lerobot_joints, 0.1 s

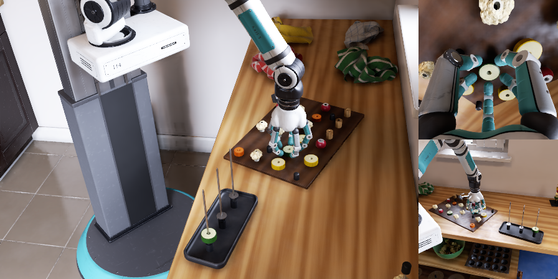R joints -28 54 93 0 33 13, 559 262 853, 0 0 -100, 97 26 0, 44, tips 0 -30 147, 29 -9 147, 18 25 147, -18 25 146, -28 -9 146. Torso joints 780. Base. Camera 1431 -606 1797, -67 45 -59, 61 79 -8
{"j1.pos": -27.7, "j2.pos": 53.8, "j3.pos": 93.2, "j4.pos": 0.0, "j5.pos": 32.8, "j6.pos": 12.8, "grip.pos": 28, "thumb_x.pos": 0.0, "thumb_y.pos": -30.0, "thumb_z.pos": 146.5, "index_x.pos": 29.1, "index_y.pos": -9.3, "index_z.pos": 146.6, "middle_x.pos": 17.5, "middle_y.pos": 24.5, "middle_z.pos": 146.6, "ring_x.pos": -17.7, "ring_y.pos": 24.6, "ring_z.pos": 146.4, "little_x.pos": -28.0, "little_y.pos": -9.2, "little_z.pos": 146.5, "t1.pos": 780.4, "forward.pos": 0.0, "left.pos": 0.0, "turn_left.pos": 0.0}

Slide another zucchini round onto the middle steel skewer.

{"j1.pos": -27.7, "j2.pos": 54.8, "j3.pos": 92.8, "j4.pos": -0.1, "j5.pos": 32.3, "j6.pos": 12.9, "grip.pos": 23, "thumb_x.pos": 0.0, "thumb_y.pos": -25.0, "thumb_z.pos": 146.5, "index_x.pos": 24.2, "index_y.pos": -8.3, "index_z.pos": 146.6, "middle_x.pos": 14.5, "middle_y.pos": 20.5, "middle_z.pos": 146.6, "ring_x.pos": -14.7, "ring_y.pos": 20.6, "ring_z.pos": 146.4, "little_x.pos": -24.2, "little_y.pos": -7.9, "little_z.pos": 146.1, "t1.pos": 780.5, "forward.pos": -0.1, "left.pos": -0.2, "turn_left.pos": 0.0}
